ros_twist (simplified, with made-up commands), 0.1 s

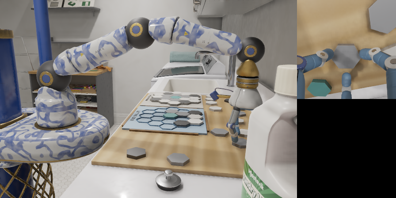R 687 -47 43, 1 0 -100, 71 70 1, 50, tips 0 -33 147, 29 17 147, -29 16 147. Base. Camera 526 -784 328, -16 96 -24, 99 17 0

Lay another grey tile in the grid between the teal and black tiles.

twist: {linear: {x: -0.002, y: -0.007, z: -0.032}, angular: {x: 0.00, y: 0.00, z: 0.00}}
gripper: {position: 0.046}
thumb: {thumb_x: 0.000, thumb_y: 0.031, thumb_z: -0.005}
index: {index_x: -0.030, index_y: -0.021, index_z: 0.001}
middle: {middle_x: 0.034, middle_y: -0.009, middle_z: -0.004}
cmd_vel: {linear: {x: 0.000, y: 0.000}, angular: {z: 0.00}}
